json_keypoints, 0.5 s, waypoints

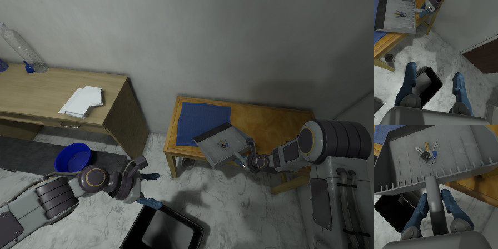R 385 -339 734, 46 8 -89, 17 -99 0, 21. L 336 38 936, -22 -69 -69, -97 10 21, 72. Base. Camera 226 -22 1430, 51 -17 -84, -32 -95 0
{"right": {"points": [330.3, -348.4, 840.2, 381.5, -318.5, 733.8, 388.4, -358.9, 733.7]}, "left": {"points": [362.0, 120.7, 1018.5, 291.0, 42.4, 945.4, 380.6, 33.1, 926.3]}, "base": [0.0, 0.0, 0.000]}

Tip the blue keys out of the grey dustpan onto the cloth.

{"right": {"points": [381.6, -338.5, 890.0, 411.0, -323.1, 774.3, 414.5, -342.8, 774.3]}, "left": {"points": [362.2, 120.6, 1018.6, 291.3, 42.3, 945.6, 380.8, 33.0, 926.5]}, "base": [0.0, -0.1, 0.000]}
